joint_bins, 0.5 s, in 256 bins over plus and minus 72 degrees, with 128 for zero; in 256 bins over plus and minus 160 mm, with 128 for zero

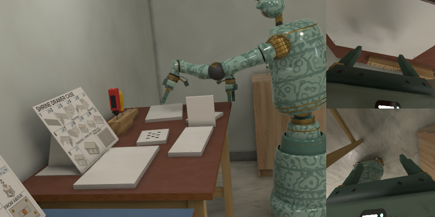R joints 67 55 -77 106 97 -97 80, 461 -281 756, -1 0 -100, 0 -100 0, 100. L joints 81 19 -61 58 68 -95 -100, 734 221 886, 46 16 -87, -31 95 1, 100. Torso joints 254. Base. Camera -133 2241 1297, 39 -90 -21, -92 -38 -11

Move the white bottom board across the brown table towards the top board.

128 128 128 128 128 128 128 232 128 128 128 128 128 128 128 231 128 131 126 128
